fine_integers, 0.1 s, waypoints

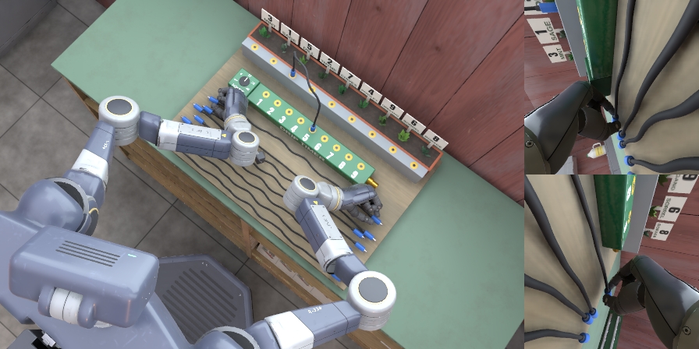R 561 -263 40, -5 -81 -58, 100 -6 0, 2, tips 15 35 124, 16 59 126, 6 44 66, -10 42 59, -21 41 53. L 550 253 25, -12 80 -59, -99 -15 0, 4, tips 14 -34 125, 16 -60 126, 7 -45 65, -10 -42 57, -22 -41 52. Base. Camera 170 -211 1363, 21 17 -96, 64 -77 1
56071,-26296,4020,17062,16139,-8767,163,1462,3517,12431,1598,5923,12564,639,4438,6580,-974,4167,5878,-2121,4105,5314,55002,25277,2548,-17951,15507,9140,401,1447,-3352,12464,1556,-6010,12552,672,-4497,6484,-1020,-4165,5745,-2187,-4085,5199,0,0,0

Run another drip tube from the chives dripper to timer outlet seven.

56058,-26339,3980,17145,16070,-8796,0,1492,4016,12297,1624,5305,12348,633,4444,6560,-977,4209,5834,-2149,4106,5252,54967,25267,2320,-17818,15617,9066,0,1546,-4009,12313,1653,-5506,12399,622,-4394,7233,-1020,-4066,6449,-2086,-3935,5803,0,13,0
